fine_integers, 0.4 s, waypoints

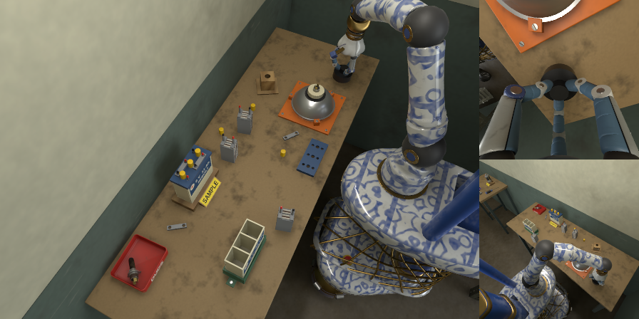R 370 -318 66, 0 -1 -100, 56 -83 1, 23, tips 0 -19 146, 17 10 145, -17 9 146. Base. Camera 253 745 1043, 25 -47 -85, -90 -44 -2
36957,-31758,6550,29952,9243,27,2338,0,-1948,14562,1722,992,14533,-1731,943,14573,0,0,0

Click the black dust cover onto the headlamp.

37711,-29210,10702,29941,9246,41,847,0,-48,13562,-578,-408,13033,769,-357,12974,8,-72,0
